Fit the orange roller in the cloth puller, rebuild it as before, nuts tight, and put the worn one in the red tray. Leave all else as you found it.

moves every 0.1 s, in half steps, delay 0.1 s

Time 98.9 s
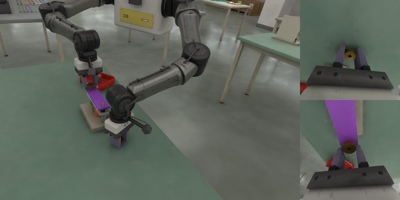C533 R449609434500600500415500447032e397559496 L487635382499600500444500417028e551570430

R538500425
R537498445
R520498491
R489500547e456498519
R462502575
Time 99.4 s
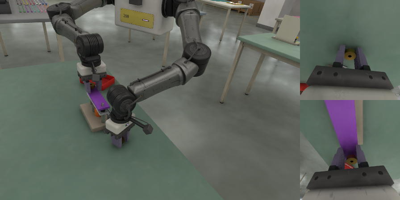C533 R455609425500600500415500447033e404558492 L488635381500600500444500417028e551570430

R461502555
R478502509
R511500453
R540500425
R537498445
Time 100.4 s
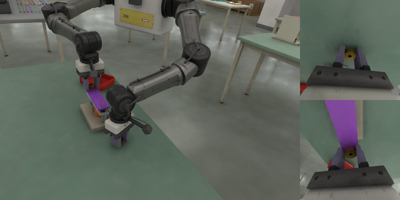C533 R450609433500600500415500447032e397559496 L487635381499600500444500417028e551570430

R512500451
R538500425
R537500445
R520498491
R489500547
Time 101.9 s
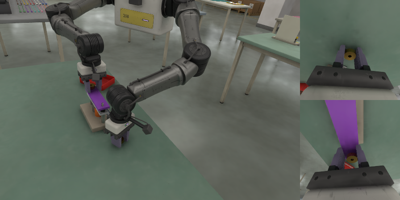C533 R453609429500600499415499447033e399558495 L488635381500600500444500417028e551570430

R478502509
R511500453
R540498425
R539498443
R524498490
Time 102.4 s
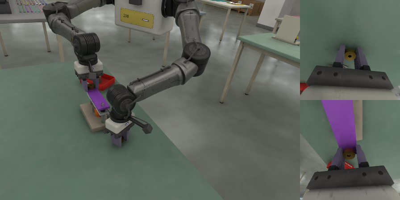C533 R455610425500600500415501447032e408558490 L488635382500600500444500417028e551570430

R489500547
R460502577
R453504570
R473506518
R514500452e538488476
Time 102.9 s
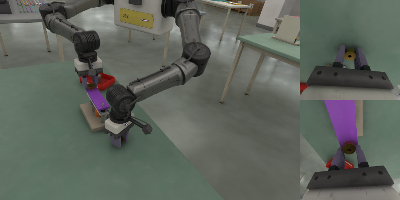C533 R448610434500600500415500447032e397560496 L487635382499600500444500417028e551570430

R543496422
R540496439
R525496486
R500500524
R482504540
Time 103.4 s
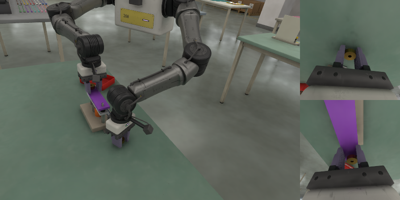C533 R456609424500600500415500447033e407558491 L488635381500600500444500417028e551570430

R483504534
R487504516502500500467
R493504503
hold
hold
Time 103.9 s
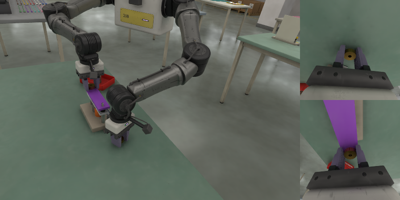C533 R452610429500600500415500447030e402559493 L488635381500600500444500417028e551570430

hold
hold
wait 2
R500500498500546500500
R500500498500592500500
R500500500500610500500e499510504
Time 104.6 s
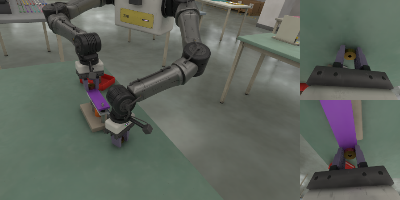C533 R452610429500600500405500467030e403560493 L488635381500600500444500417028e551570430

R500500500500610500500
R500500500500612500500
R500500500500608500500e502510502
R500500500500566502500
R500500500500524502500
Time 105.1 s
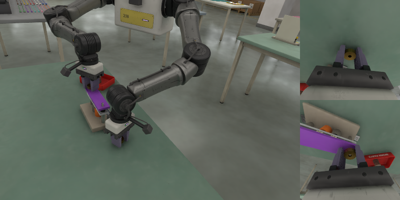C533 R453610429500600500419500559029e403562494 L488635381500600500444500417028e551570430

hold
hold
R500500500500530500500
R500500500500554500500
R498500500500544500500
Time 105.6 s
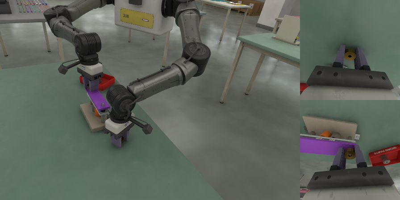C533 R453610429500600500431500572028e404563494 L488635381500600500444500417028e551570430

hold
hold
hold
R498500500500504500512 L500494500
L500488500
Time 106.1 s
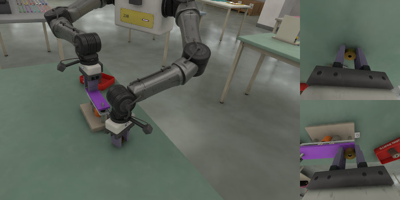C533 R453610429500600500440500580029e404564494 L488635381500600500444500417028e551570430

L498482500
L498474500
L495448503500492500500
R502498498 L495424507500482498500
R502492498 L488418512500476498500e510462489
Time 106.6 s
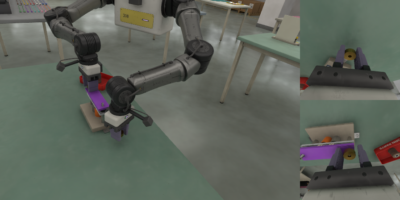C533 R452610429500600500441500581041e403564494 L487623382500600500450500414028e554565428

R500482500500500500540 L479426519500472500500e504466490
R496474510 L474440526502468500500
R493470519 L473454528502468500500
R486472536 L473466528500470500500
R480472551 L474472526500470500500
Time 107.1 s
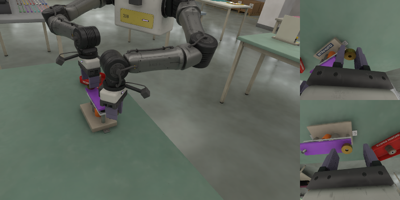C533 R451603433500600500441500581076e399562496 L481608389500600500476500403028e553559427

R476476561e446492532 L473478528500468500500
R477482557 L473482528500468500500
R483488542500500500500 L473488528500468500500
R490494527 L474492526502468500500
R496498512 L476496525502470500500
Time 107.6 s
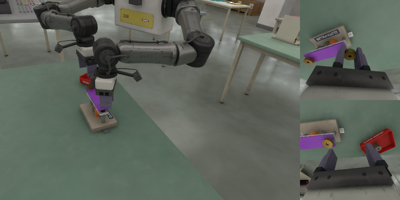C533 R446599446500600500441500581081e388561503 L473604396500600500507500400028e549560426

L478498523500470500500
L483502518500474500500
L490504511500480500500
L495504505500490500500
hold
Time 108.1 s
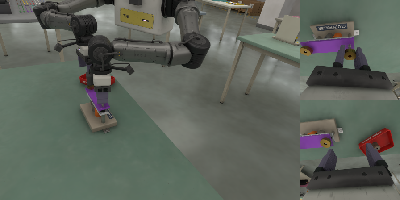C533 R446599446500600500441500581081e388561503 L470604400500600500527500404028e547561427

L500500500500500500500
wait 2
L502504498
L502510498
L502518500
L502522502
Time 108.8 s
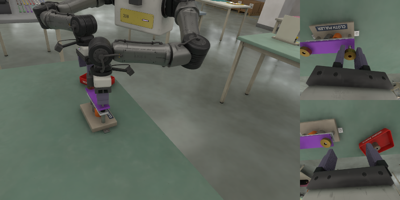C533 R446599446500600500441500581081e388561503 L470606400500600500527500404028e547562427

L502518502e502502500
L500512500
hold
hold
hold
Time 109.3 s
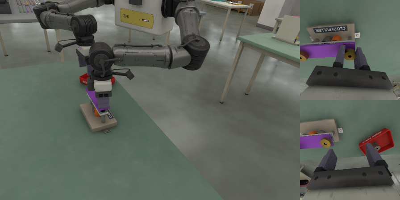C533 R446599446500600500441500581081e388561503 L470609400500600500527500404028e547563427

L500500500500544500500
L500500500500590500500
L500500500500606500500
L500500500500600500510
L500500500500564500504
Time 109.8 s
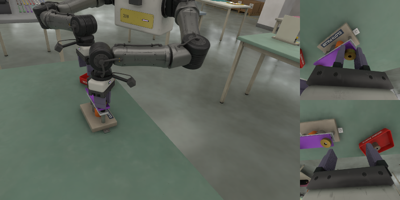C533 R446599446500600500441500581081e388561503 L470609400500600500457500410028e547561427

L500500502500522500500
hold
hold
hold
hold
L501500504e504492499
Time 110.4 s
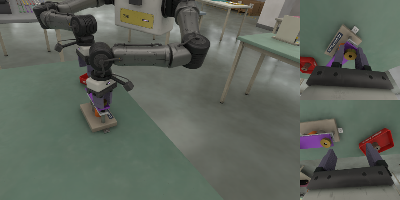C533 R446599446500600500441500581081e388561503 L470609400500600500448500414032e547561427

L500500510500498500500
L483500520500496500500
L468500525500496500500
L465502515502498500500
L485502492502496500500
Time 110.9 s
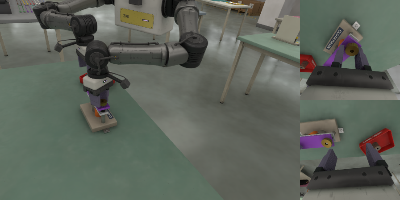C533 R446599446500600500441500581081e388561503 L465609403500600500451500413032e543561427

L532500465
L570498452498496500500
L564498467498496500500
L526498502
L466498533500498500500
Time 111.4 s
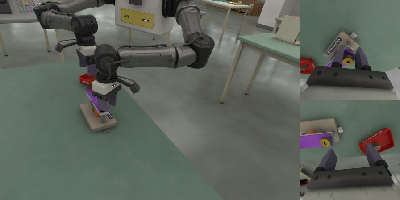C533 R446599446500600500441500581081e388561503 L475609398500600500454500411032e551561427

L428502543500496500500
L435502528502498500500
L474502498502498500500
L534500465500496500500
L574498455e559490497
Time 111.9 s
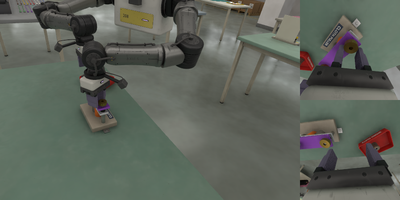C533 R445599447500600500441500581081e388561503 L467610401500600501457501410034e544562427

L565498470498498500500e557492499
L524496502498496500500e528496500
L464500535
L427502541500498500500
L435502524502498500500
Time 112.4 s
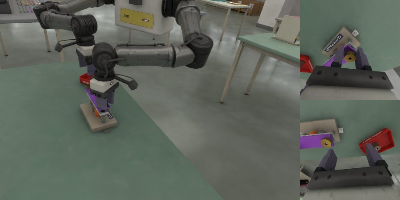C533 R446599446500600500441500581081e388561503 L468609402500600499460499409033e545561427

L474502496502498500500
L536502467500496500500
L575500459
L567498472498496500500
L526498504
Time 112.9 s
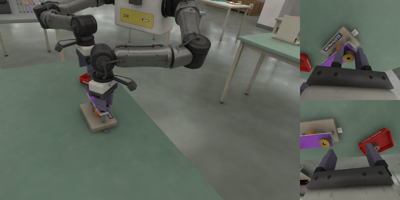C533 R446599446500600500441500581081e388561503 L475610398500600500463500407032e551561427

L465500531500498500500
L425502539500496500500e439498499
L434502522502498500500e441500501
L475502494502498500500e470496499
L537502471
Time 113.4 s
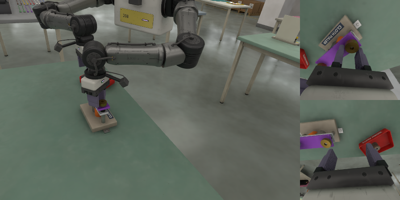C533 R445599446500600500441500581081e388561503 L464610402500600501465501406032e542561427

L577500463500498500500
L568498476498496500500
L526498504498496500500
L463500529498496500500
L424502535
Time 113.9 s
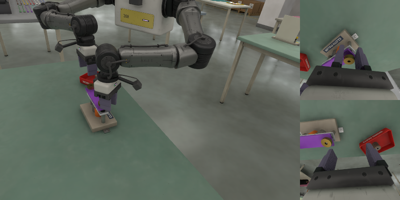C533 R446599446500600500441500581081e388561503 L473610400500600500469500405033e550561427

L432502518502500500500
L475502494502498500500
L537500471500496500500
L578498468
L570498481498496500500
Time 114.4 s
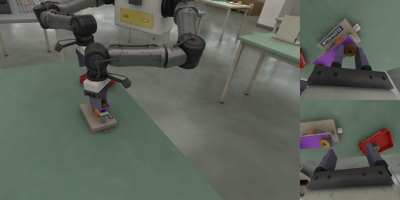C533 R445599447500600500441500581081e388561503 L472610399500600501471501404033e548562427

L526498504
L459500528500498500500
L420502532500496500500e433498500
L433502514
L477502492502498500500
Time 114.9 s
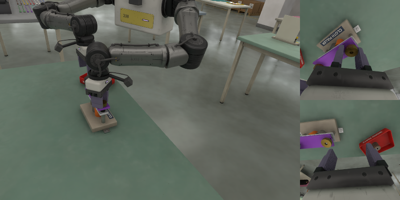C533 R445599446500600500441500581081e388561503 L464610402500600500474500403032e542561427

L541502474
L579498472500496500500
L570498483
L523498508498496502500
L460500524
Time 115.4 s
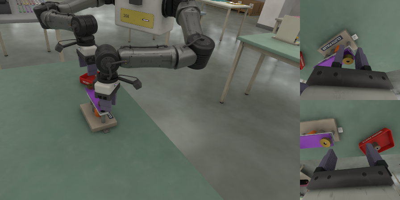C533 R446599446500600500441500581081e388561503 L475610399500600500477500403032e552562427

L421502526500498500500
L431500512502498500500
L473500492502498500500
L538502478
L581500476500498500500e571492497
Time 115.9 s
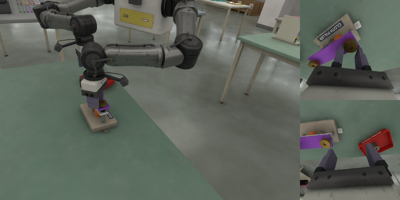C533 R445599447500600500441500581081e388561503 L465610401499600501479501402033e543562427

L581502484498496498500
L540498504498496498500
L487498516
L455500517500498500500
L460502508
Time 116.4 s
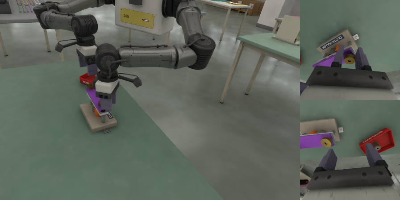C533 R446599446500600500441500581081e388561503 L473610400500600500484500401033e550562427

L478502501502498500468
L494502497500498500500
hold
hold
hold
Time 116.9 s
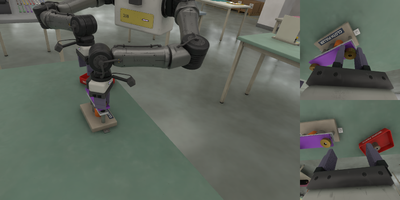C533 R446599446500600500441500581081e388561503 L469610400500600500485500401028e547562427

hold
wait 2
L500500498500546500500
L500500498500592500500
L500500498500610500500
L500500498500614500500e501484496
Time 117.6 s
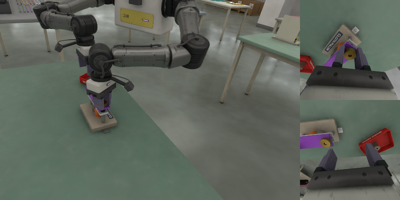C533 R446599446500600500441500581081e388561503 L470610400500600500437500422029e547561427

L500498500500612500500
L500498500500602500500
L498498500500566500500
L500500502500526500500
hold
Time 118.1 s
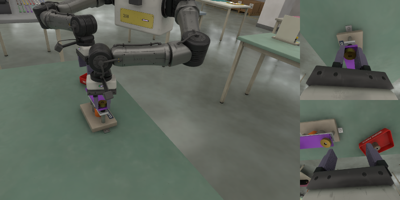C533 R446599446500600500441500581081e388561503 L470610400500600500402500481029e547559426

L500500500
L500500500500502500511
hold
hold
hold
hold
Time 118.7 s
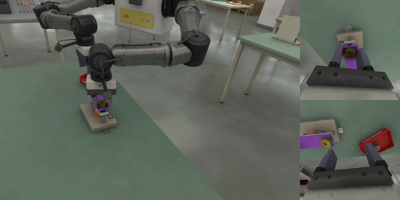C533 R446599446500600500441500581081e388561503 L470610400500600500402500482040e547559426

hold
L500498500
L500486500
L502474500500500500540
L508468501
L517464505
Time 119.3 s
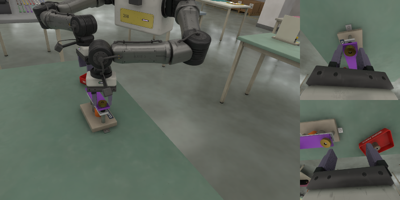C533 R446599446500600500441500581081e388561503 L470605400500600500402500482040e548557426

L537454510
L552442516
L564436518
L566438518e568466505
L562442520e566468508
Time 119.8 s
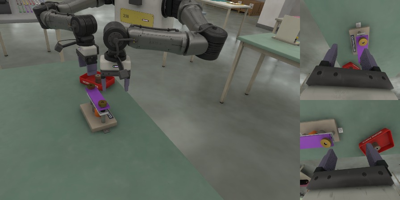C533 R446599446500600500441500581081e388561503 L484590405500600500402500482073e563550426

L558448517e555472509
L543462513
L525478508
L510488504
hold
